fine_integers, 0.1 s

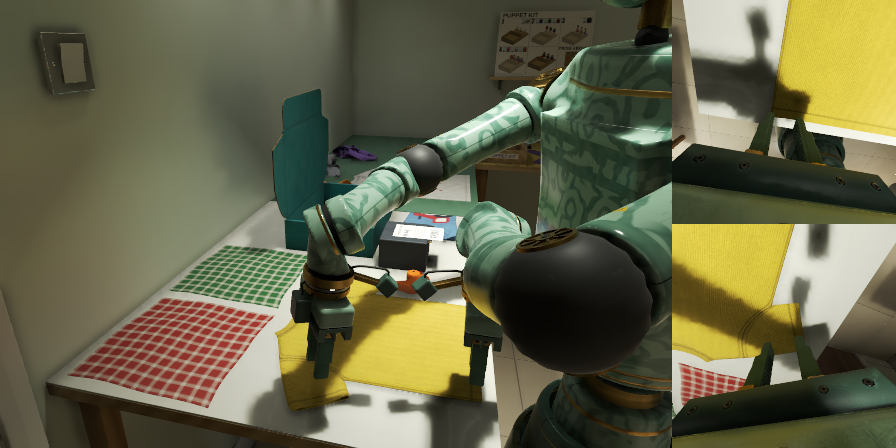R 532 100 836, 12 2 -99, -30 95 -2, 31. L 299 108 828, -2 0 -100, -29 -96 1, 28. Base. Camera 505 646 1266, 0 -93 -37, -100 0 0
53175,9974,83559,-4557,29831,-30,3073,29904,10807,82792,31036,-4610,-262,2801,0,0,0

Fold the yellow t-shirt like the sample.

53361,10506,82201,-4944,29714,-102,2902,29943,10824,81949,31030,-4333,-151,2801,-4,-7,-1
